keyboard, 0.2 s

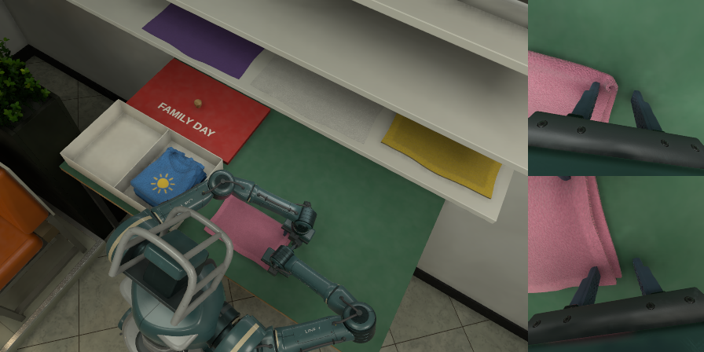R 114 1403 417, -4 99 16, 85 12 -52, 53. L 183 1404 529, -9 99 6, 85 11 -51, 51. Base. Camera 1420, 5 87 49, 100 -5 0

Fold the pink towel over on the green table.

R> a2 w2 i1 j1 x14 L> a3 w1 x12
